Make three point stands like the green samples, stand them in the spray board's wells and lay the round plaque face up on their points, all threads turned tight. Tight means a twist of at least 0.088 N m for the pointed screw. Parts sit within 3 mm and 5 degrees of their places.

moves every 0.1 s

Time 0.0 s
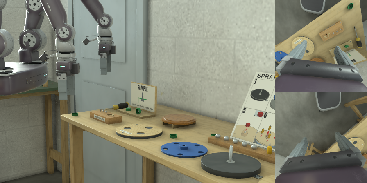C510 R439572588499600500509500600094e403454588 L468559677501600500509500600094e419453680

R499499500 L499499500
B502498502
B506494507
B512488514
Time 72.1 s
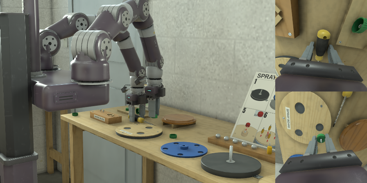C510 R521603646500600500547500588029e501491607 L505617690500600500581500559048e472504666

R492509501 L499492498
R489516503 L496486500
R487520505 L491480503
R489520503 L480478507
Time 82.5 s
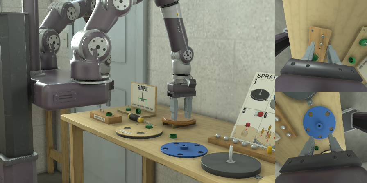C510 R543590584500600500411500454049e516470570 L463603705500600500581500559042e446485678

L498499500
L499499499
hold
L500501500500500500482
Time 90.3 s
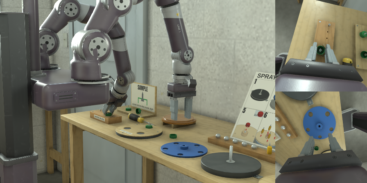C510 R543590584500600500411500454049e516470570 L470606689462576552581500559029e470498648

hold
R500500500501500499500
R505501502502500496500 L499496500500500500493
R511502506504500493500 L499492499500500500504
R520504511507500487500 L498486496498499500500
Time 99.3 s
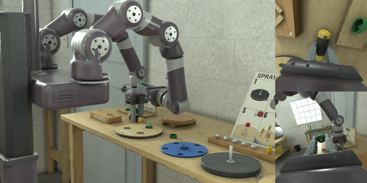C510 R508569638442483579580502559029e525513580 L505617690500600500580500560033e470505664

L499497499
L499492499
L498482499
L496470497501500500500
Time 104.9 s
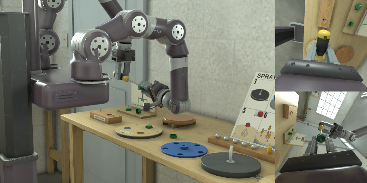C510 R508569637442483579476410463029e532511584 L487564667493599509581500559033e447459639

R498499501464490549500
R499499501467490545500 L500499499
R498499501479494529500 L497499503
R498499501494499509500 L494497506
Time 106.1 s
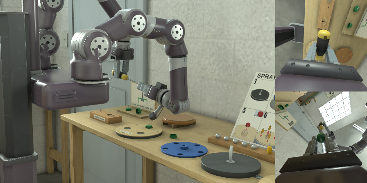C510 R508568638442483580424477439029e531511584 L485562669494599509580500559033e446458639

R499500499536511451500
R499499499536510451500
R499499500535510452500
R499499500536511451500
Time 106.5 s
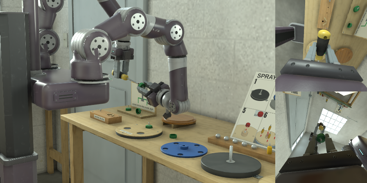C510 R508569638442483580430561462029e530511583 L486562669494599509581500559033e445458639

R499499499536511451500
R499499499536510451500
R499499499536510451500
R499499500536511452500
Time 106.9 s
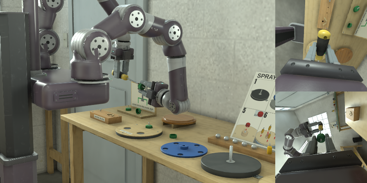C510 R508569638442483579490599514029e528512582 L486562669494599509581500559033e445458639

R499499500536511452500
R499499499536510452500
R499499499535510452500 L499501499
R499499499535511451500 L499503499
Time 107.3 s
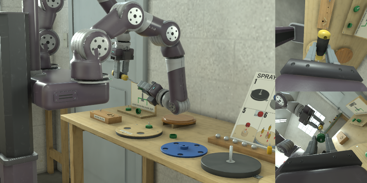C510 R508568638442483580557562555029e527512581 L485563669494599509580500559033e446458639

R499499499536511451500 L500502498
R499499499534509455500 L501501497
R499499500521506471500 L503500494
R499500500508502489500 L504500493
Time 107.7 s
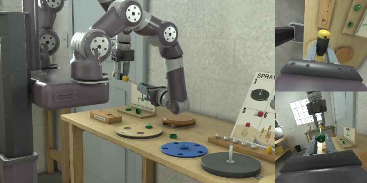C510 R508569638442483580581502559029e524513580 L487564667494599509580500559033e447459639

L502500495
hold
hold
hold
R498498501485496520500
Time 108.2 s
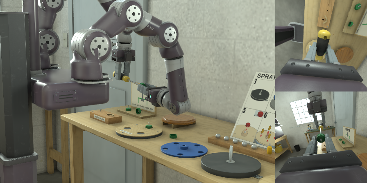C510 R508569637442483579581501559029e525513579 L487564667494599509580499560033e447459639

R498498501471492540500
R498499501465490548500
R498499501464489549500
R498499501464489549500
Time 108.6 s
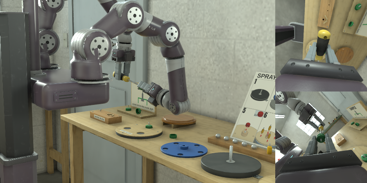C510 R508569637442483579549571551029e526513580 L487564667494599509580500560033e447459639

R498499501463489549500
R498499500463489549500 L500499498
R498499500463490550500
R498499501463490550500
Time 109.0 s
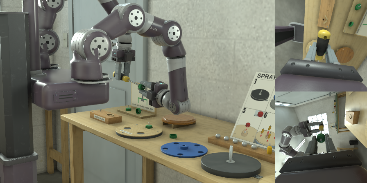C510 R508569637442483580479598506029e528512581 L487564667493599509580500560033e447459639

R498499501464489550500
R498499501464489549500
R498498501463489549500
R498498501464489549500
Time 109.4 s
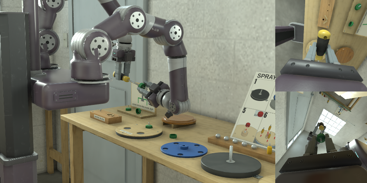C510 R508569637442483580426551457029e530511582 L487564667493599509580500560033e447459639

R498499501463489550500
R498499501463490550500
R498499500463490550500
R498499500464489550500
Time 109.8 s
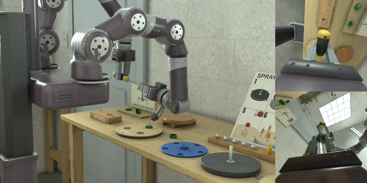C510 R508569637442483580427466440029e531511583 L487564667493599509580500559033e447459639

R498499501464489550500
R498499501464489549500
R498499501463490549500 L500499498
R498499500464490549500
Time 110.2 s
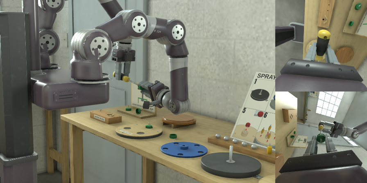C510 R508569637442483580484406468029e532511584 L487564667493599509581500559033e447459639

R498498500466490547500 L500499499
R498499501478494530500 L497498503
R498499501494498509500 L494497507
R499499500513504483500 L494495506
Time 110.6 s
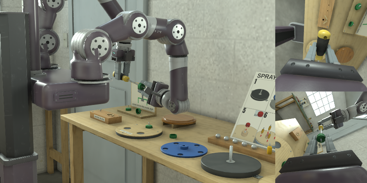C510 R508569638442483579527404499029e532511584 L486564668494599509581500559033e446459639

R500499498527508463500 L497494503
R499499499534510454500
R499499499536510452500 L499498499
R499499500535511451500e501500501 Le500501500
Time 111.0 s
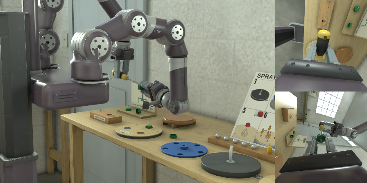C510 R508568637442482579466417456029e531511584 L486562669494599509581500559033e446458639

R499499500535511452500
R499500499535510451500
R499499499536510451500
R499499499536511452500
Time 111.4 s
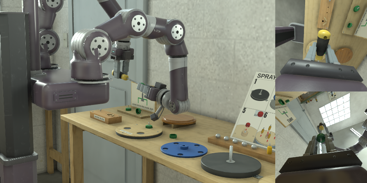C510 R508569638442483579421489440029e531511584 L486562669494599509581500559033e445458639

R499499499536511452500
R500499500535511451500
R499499500535510451500
R499499499536510451500
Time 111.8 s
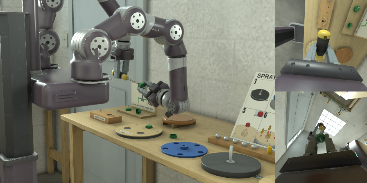C510 R508568638442483580436569468029e529511583 L486562669494599509580500559033e445458639

R499499499536510452500
R499499499536511452500
R499499499536511452500
R499499500536511452500
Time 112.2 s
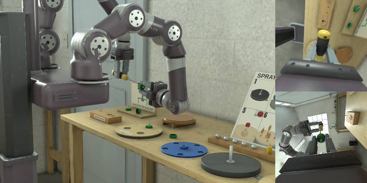C510 R508568637442482580499598521029e528512582 L486562669494599509580500559033e445458639

R499499500535510451500
R499499499535510451500 L499501499
R499500499536510451500e498502498 L499503499
R499500499536510452500 L500502498
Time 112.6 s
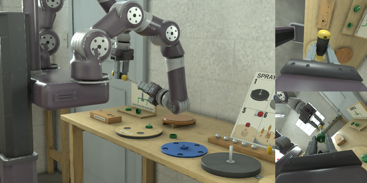C510 R508569637442483580563553557029e526512581 L486563668494599509580500559033e446458639

R499499500534510455500 L502501497
R499499499522506471500 L503500495
R499499499508502489500 L503501493
L502500494
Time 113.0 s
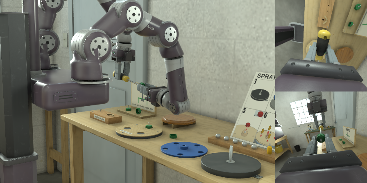C510 R508569637442483579581501559029e525513580 L487564667494599509581500559033e447459639

R499499500500500500500
hold
hold
R498499501485496520500
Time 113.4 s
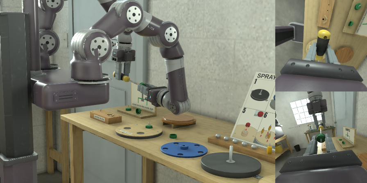C510 R508569637442483579581501559029e525513580 L487564666494599509580499560033e447459638

R498499501471492540500
R498499501464490548500
R498499501463489549500
R498499501464489549500
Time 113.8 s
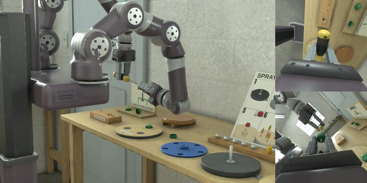C510 R508569637442483579549571551029e527512581 L487564666494599509580500560033e447459638

R498499501464490549500
R498499500463490549500
R498498500463489550500
R498499501464489550500
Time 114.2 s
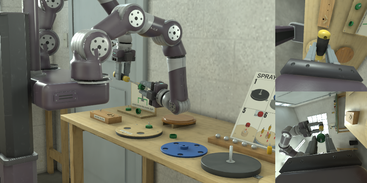C510 R508569637442483580480598506029e528512582 L487564666494599509580500560033e447459638

R498499501464489550500
R498499501463489549500
R498499500463489549500 L500500498
R498499500463490550500
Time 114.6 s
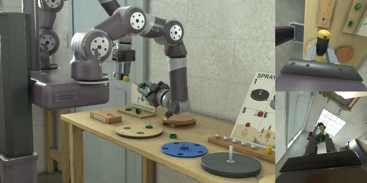C510 R508569637442483579426551456029e530511583 L487564666493599509580500559033e447459638

R498498501464490549500
R498498501464489549500
R498499501464489550500
R498499501463489550500
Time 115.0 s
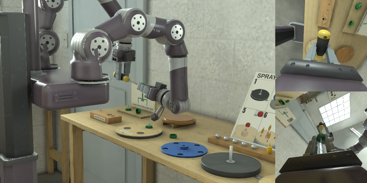C510 R508569637442483580427466440029e531511583 L487564666494599509581500559033e447459638

R498499501463489550500
R498498501463489550500
R498499500464490549500
R498499500464490550500
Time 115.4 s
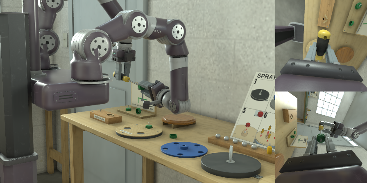C510 R508569637442483580484406468029e532511584 L487564666494599509581500559033e447459638

R498499501466490547500
R498499501478493530500 L497498503
R498499501494498508500 L494497506
R499499499513504483500 L494495506
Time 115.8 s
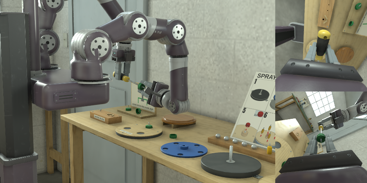C510 R508569638442483579527404499029e532511585 L487564667494599509581500559033e446459639

R500499498527508463500 L496494503
R499499499534510454500
R499499499536511451500
R500499500536511452500
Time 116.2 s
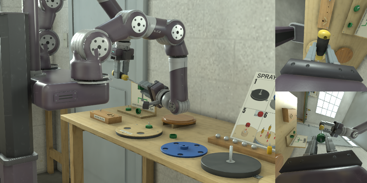C510 R508569637442482580466417457029e531511584 L486563668494599509580500559033e445458639

R499499500535510452500e501500501 Le501501500
R499499500535510452500
R499499499536511451500
R499499499536511451500
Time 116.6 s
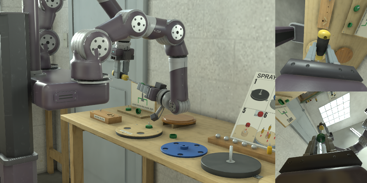C510 R508569638442482579421488440029e531511584 L486563668494599509581500559033e445458639

R499499499536511451500
R499499499535510452500
R499499499535510452500
R499499500536511451500
